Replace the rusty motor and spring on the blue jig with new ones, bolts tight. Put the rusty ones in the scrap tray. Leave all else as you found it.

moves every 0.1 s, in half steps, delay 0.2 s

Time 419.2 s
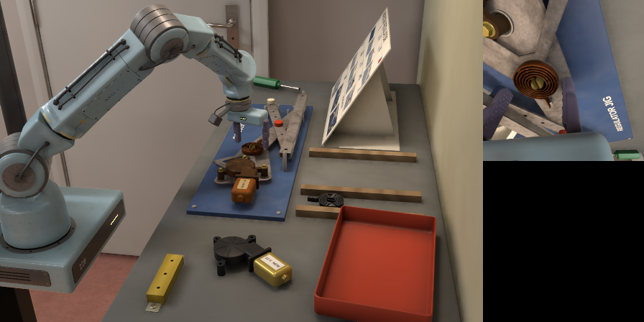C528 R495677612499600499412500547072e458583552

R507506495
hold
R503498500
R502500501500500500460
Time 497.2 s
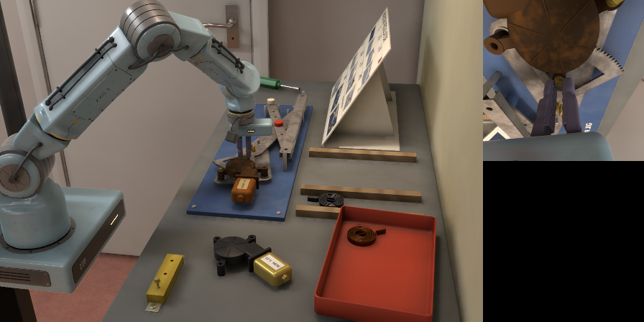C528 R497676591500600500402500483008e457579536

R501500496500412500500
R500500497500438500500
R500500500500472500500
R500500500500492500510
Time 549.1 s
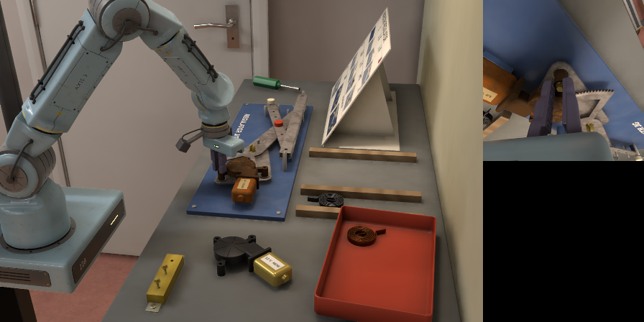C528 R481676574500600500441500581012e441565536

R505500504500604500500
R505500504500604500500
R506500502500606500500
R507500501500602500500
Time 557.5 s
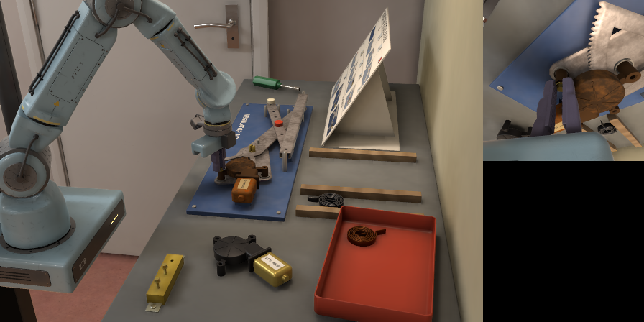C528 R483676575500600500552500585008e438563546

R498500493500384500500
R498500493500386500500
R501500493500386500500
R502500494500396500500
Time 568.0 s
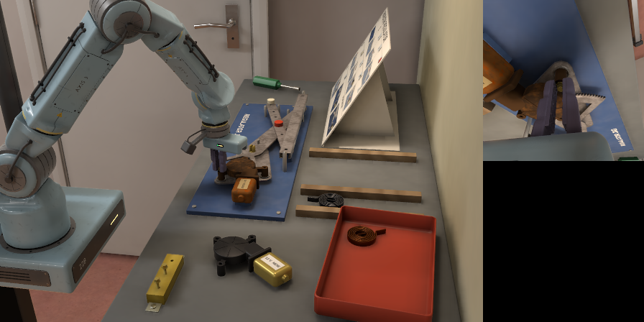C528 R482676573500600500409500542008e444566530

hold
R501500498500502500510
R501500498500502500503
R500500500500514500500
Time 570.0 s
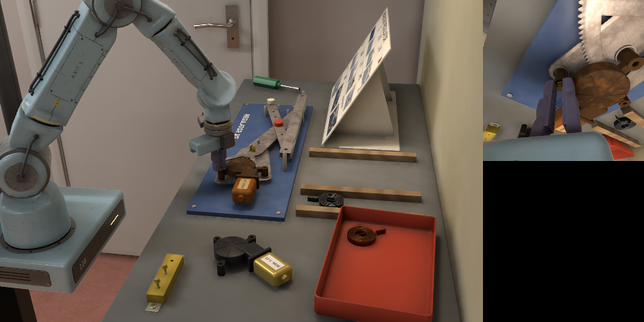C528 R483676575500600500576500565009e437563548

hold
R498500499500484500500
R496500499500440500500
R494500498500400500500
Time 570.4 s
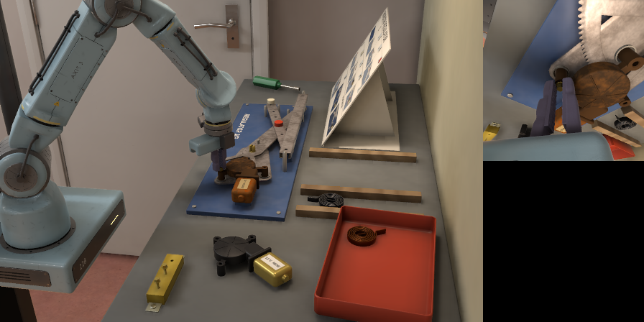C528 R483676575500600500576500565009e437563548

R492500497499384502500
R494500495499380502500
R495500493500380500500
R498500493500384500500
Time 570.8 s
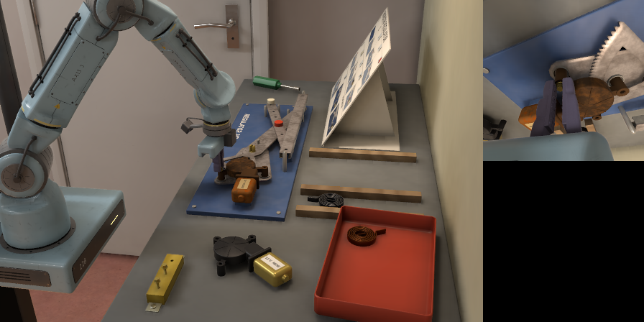C528 R482676575500600500511500599009e440564540

R499500492499386502500
R501500493498390499500e518512461
R502500494498402499500
R502500494500422500500
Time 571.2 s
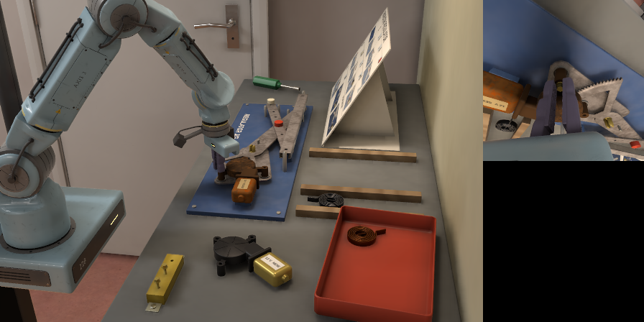C528 R481676574500600500438499579009e442565534

R502500497500458500500
R501500498498486499510
hold
R500500500500512500500
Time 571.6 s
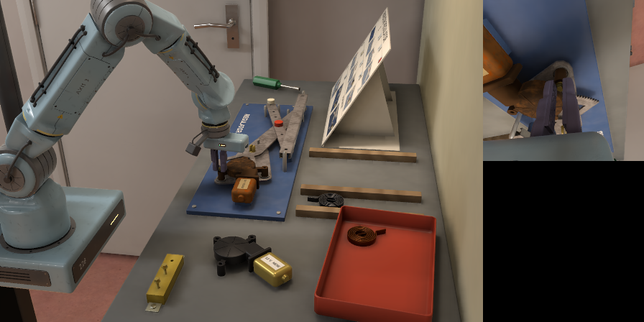C528 R482676573500600500406500533009e445567528

R499500502500550500500
R498500506500588500503
R499500507500604500500
R499500507500606500500
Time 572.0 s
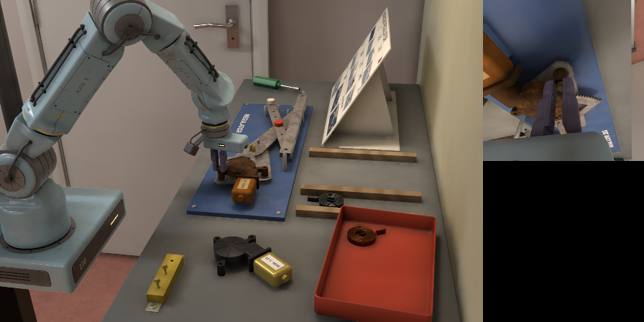C528 R481676573500600500412500547009e444566530

R502500507500606500500
R503500505500606500500
R506500505500606500500
R506500505500606500500
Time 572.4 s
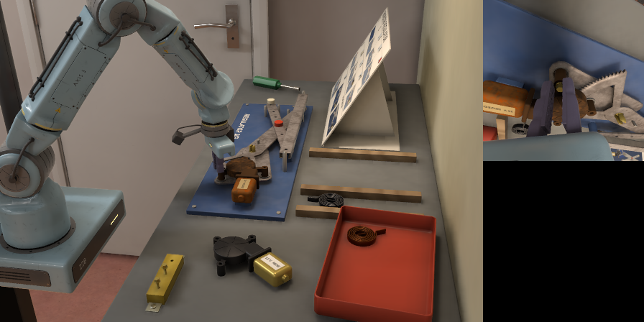C528 R481676575500600500471500596012e440564538

R506500502500604500500e493498525
R506500499500596500500
R502500497500568500500
R500500500500534500488
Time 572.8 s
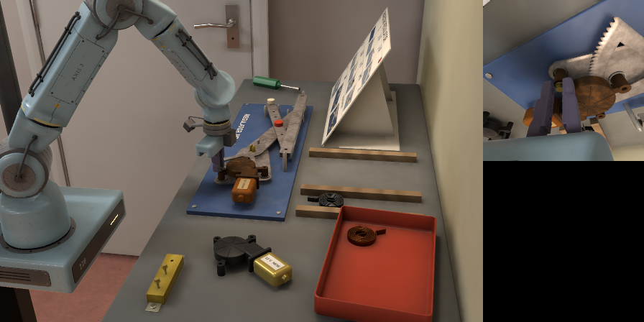C528 R483676576500600500549500587012e438563545

R500500500502514501500
hold
hold
hold
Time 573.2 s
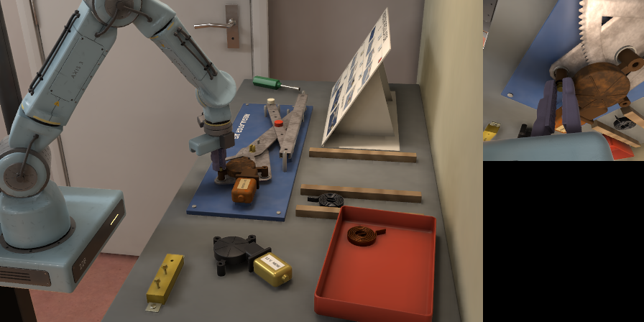C528 R483676575499600500576500565008e437563547

hold
R498500499500488500500
R497500498500444500500
R494500498500402500500
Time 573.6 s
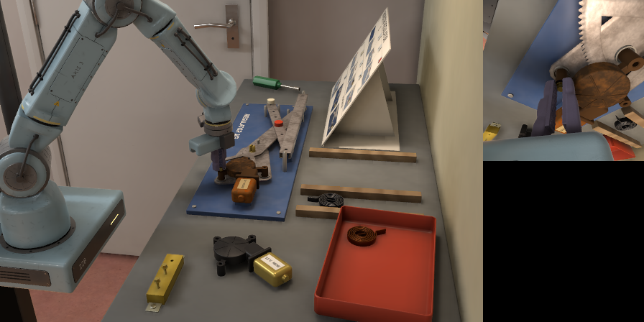C528 R483676575499600500575500566008e437563547

R495500496498386499500
R495500496498384499500
R497500495500384500500
R498500493500384500500
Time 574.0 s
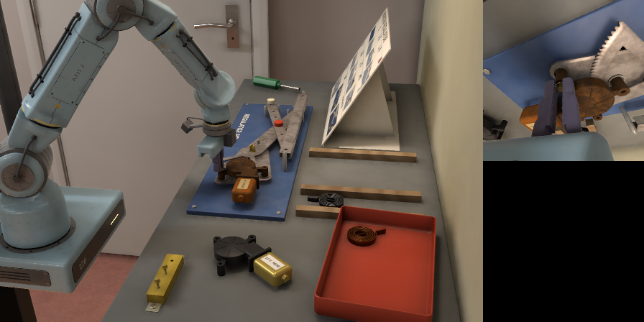C528 R482676575499600500512500599008e440564540

R499500494498384499500
R501500493500390500500e516512460
R502500494500402500500
R502500497500420500500
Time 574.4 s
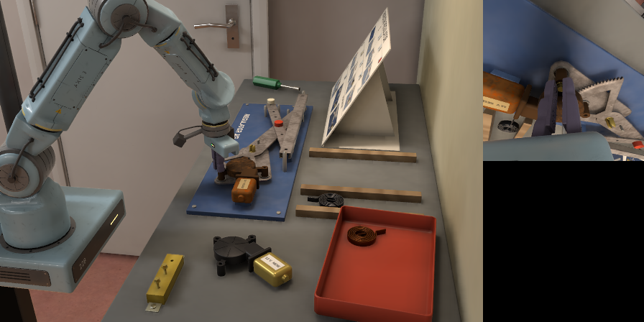C528 R481676574499600500431500573008e443566532

R501500498500454500500
R501500498500486500510
R500500500500498500504
R500500500500508500500
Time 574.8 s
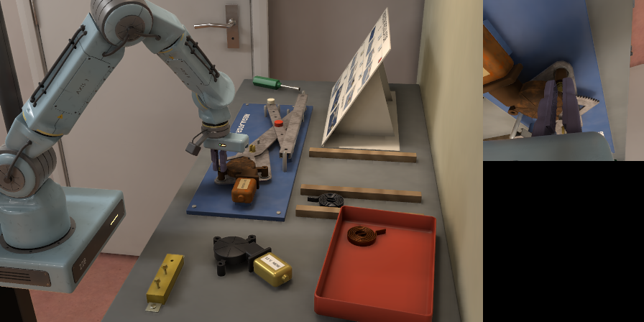C528 R482675573499600500406500533008e444567528

R499500504500546500500
R498500506500584500500
R498500509500602500500
R499500507500606500500
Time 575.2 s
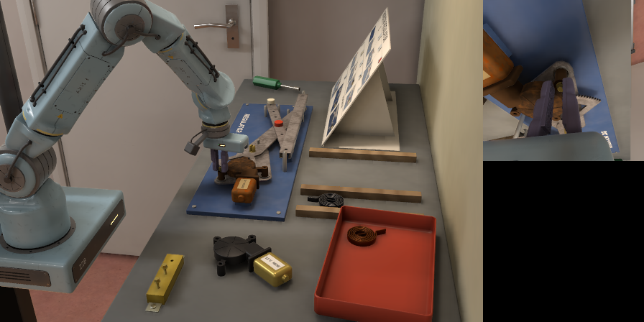C528 R481676573499600500411499546012e444566530

R502500507500606500500
R505500507500606500500e489494530
R506500505500606500500e489496530
R506500502500604500500e488496531
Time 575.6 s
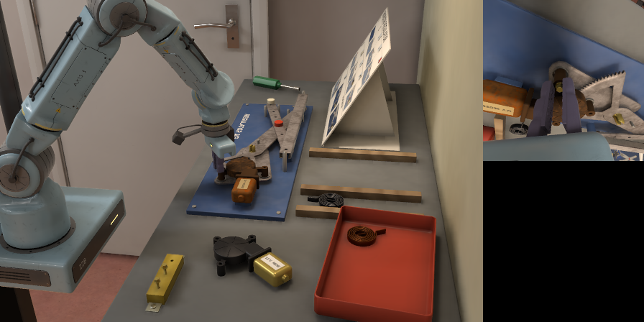C528 R481676575499600500470500595012e441564538

R504500501500604500500
R506500499500600500500
R503500500500570500500
R501500498500536500488
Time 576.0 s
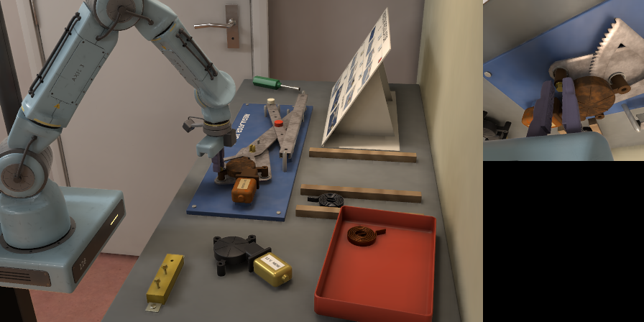C528 R483676575500600500548500588012e438563544

R501500498500516500500
hold
hold
hold
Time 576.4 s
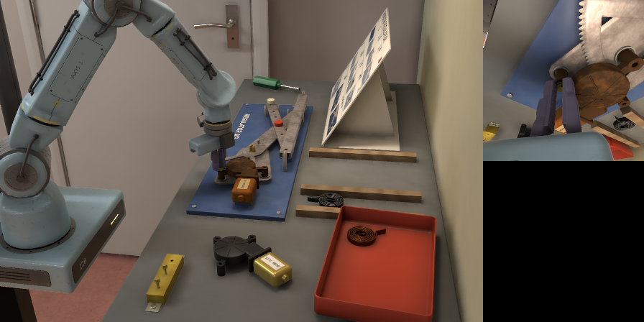C528 R483676575500600500576500565009e437563548

hold
hold
hold
R497500498500450500500
R494500498500400500500
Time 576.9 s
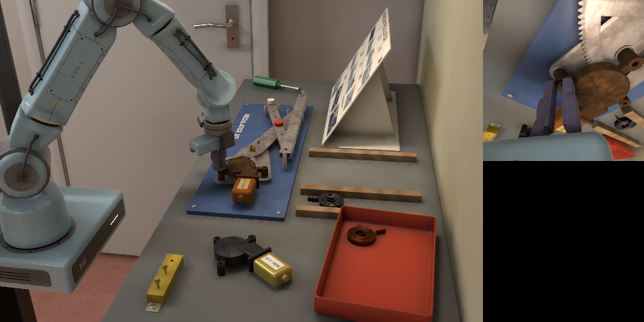C528 R483676575500600500576500565009e437563548

R494500495499382502500e516504460
R497500495499380502500e518506458
R498500493500382500500
R498500493500382500500
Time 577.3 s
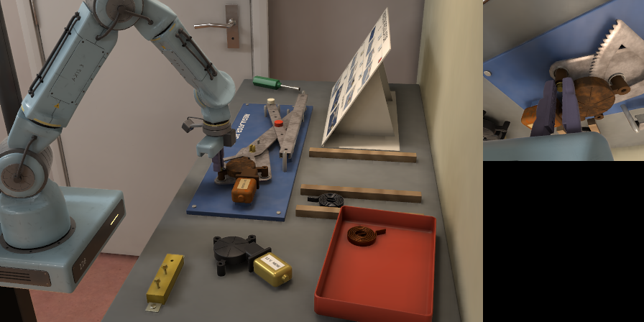C528 R482676575500600500515500599009e440564540

R501500493498384499500
R501500493498386499500
R502500494500400500500
R504500495500416500500e515512468
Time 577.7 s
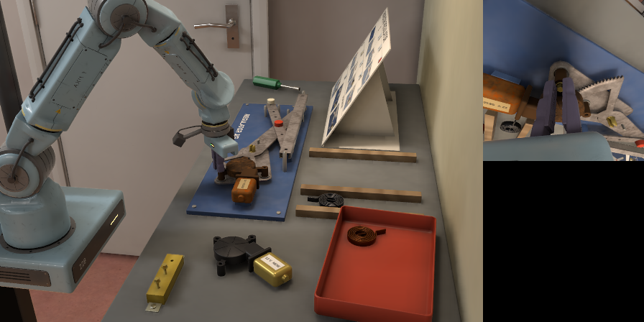C528 R481676574500600500442500581009e442565534

R502500497498450499500
R503500500500482500510
R503500500500498500503
R502500501498506499500
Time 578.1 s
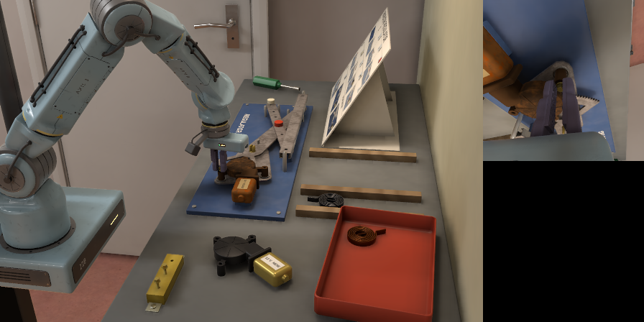C528 R482675573500600500406500534009e444567528

R500500503498540499500
R498500506500582500500
R498500509500604500500
R501500508500606500500
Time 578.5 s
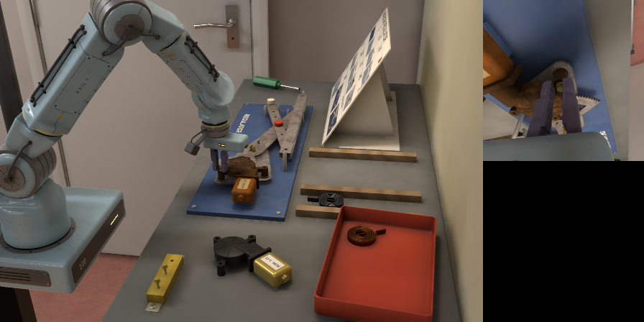C528 R481675573499600500414500551012e443566531

R502500507500604500500
R503500505500606500500
R506500505500606500500e491496528
R508500503500606500500e492496527
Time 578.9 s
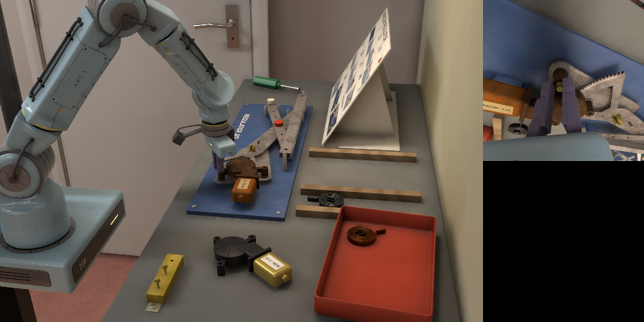C528 R481676575499600500477500597012e440564539

R506500502500606500500e489496530
R504500501500602500500
R503500500500572500500
R501500498500540500488
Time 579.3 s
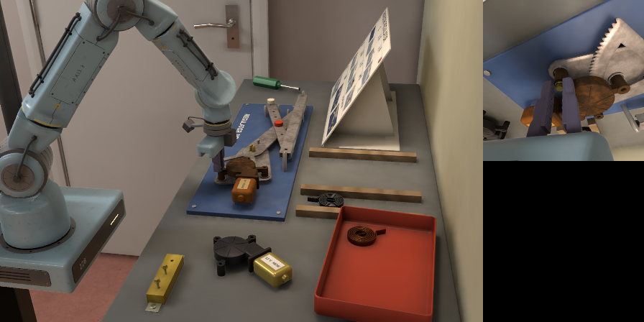C528 R483676576500600500554500584012e438563546

R500500497500518500500
hold
hold
hold
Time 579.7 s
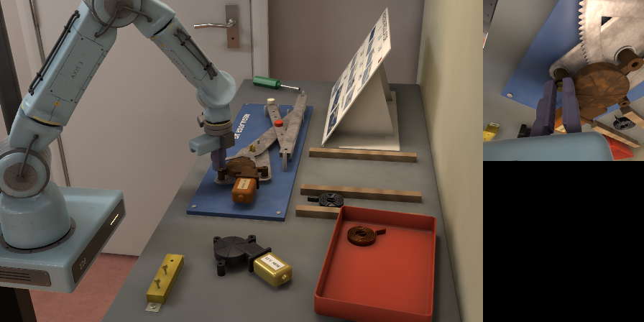C528 R483676575500600500576500565009e437563547

hold
R498500499500492500500
R497500498500454500500
R494500498500408500500
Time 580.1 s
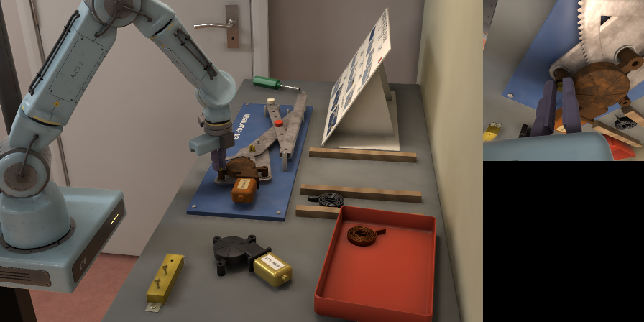C528 R483676575500600500576500565009e437563547

R494500495500386500500
R495500493500380500500
R497500495498382499500
R498500493498382499500
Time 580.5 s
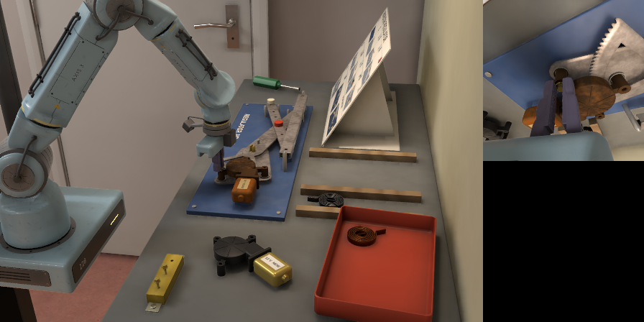C528 R482676575500600500518500598009e439563540

R501500493500386500500e518510458
R501500493498388499500
R502500494498398499500
R504500495500414500500
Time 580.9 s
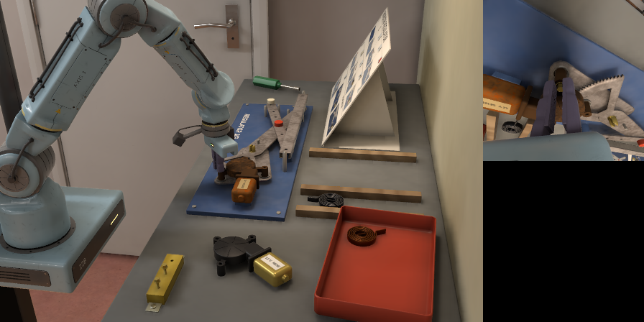C528 R481675574499600500435499576009e443565532

R502500497500446500500
R503500500498480499510
hold
R503500500500504500500
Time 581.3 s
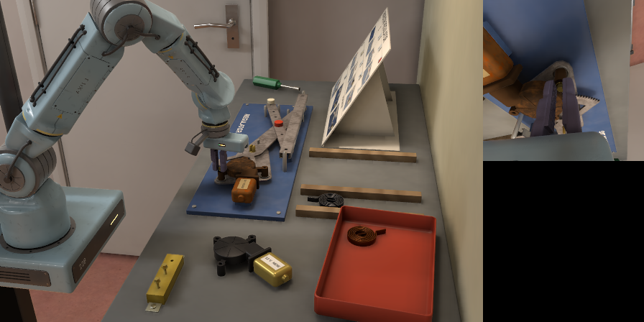C528 R482675573499600500406499534009e444567528

R503500502501538498500
R503500505501580498500
R501500508500602500493e487492530
R501500508500608500500
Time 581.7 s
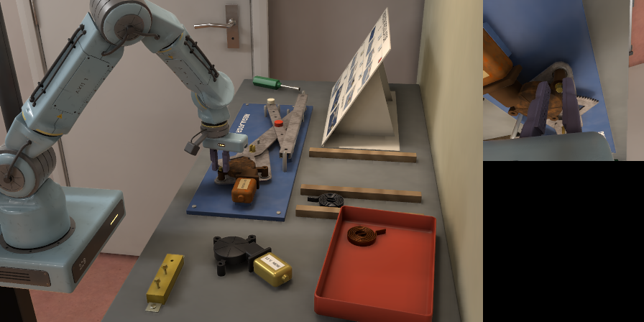C528 R481675573499600500413499550019e443566531

R502500507500606500500
R502500507500606500500
R505500504500606500500
R505500504500604500500
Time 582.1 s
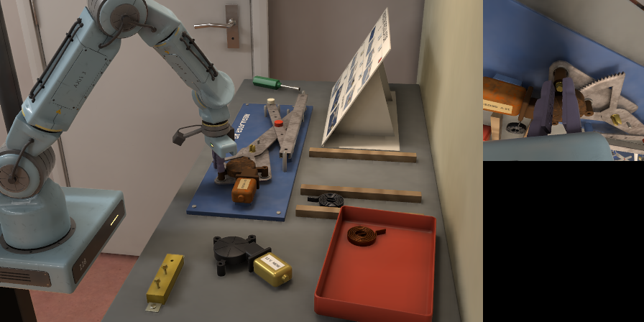C528 R482675575500600500476500597012e440564539

R506500502500606500500
R506500502500604500500e492498527
R504500498500578500500
R501500498500544500488
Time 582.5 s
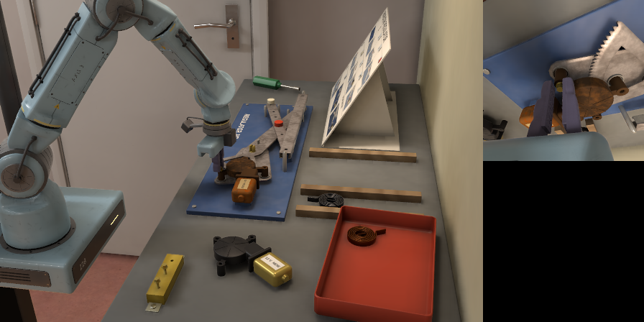C528 R483676575500600500544500590012e438563544

R500500500500518500500
R498500499500504500500
hold
hold
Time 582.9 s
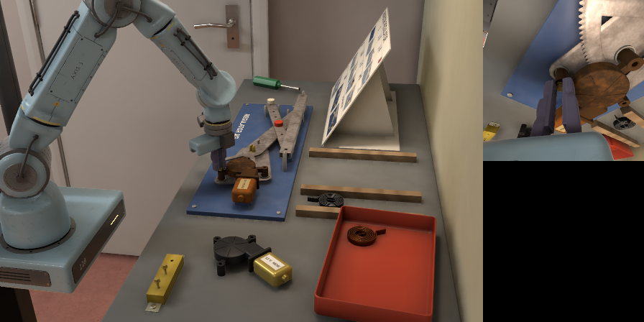C528 R483676575500600500575500566009e437563547

hold
R498500499500496500500
R498500499500460500500
R494500498499412502500
